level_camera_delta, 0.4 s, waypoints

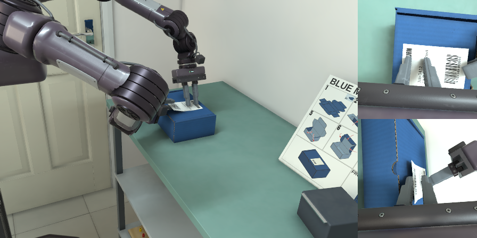R -12 520 1102, 53 30 79, 31 -94 15, 14. L 67 525 1139, 16 93 -34, -91 0 -42, 20. Base. Camera 1470, 2 46 89, 100 -4 0

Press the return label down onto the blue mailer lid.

R481497487500500500500 L498494499500500501499 B500500500
